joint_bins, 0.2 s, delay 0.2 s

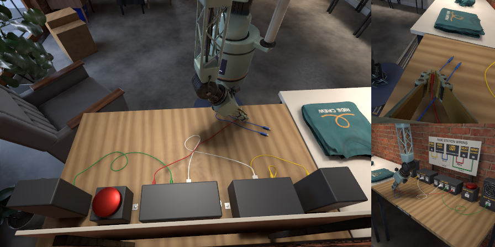R joints -25 50 126 -125 -44 5, 392 378 46, -55 37 -75, 56 83 0, 10. Torso joints 154. Camera 983 574 770, -40 -42 -82, -71 70 -1

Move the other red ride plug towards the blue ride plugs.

131 128 138 162 131 115 0 128
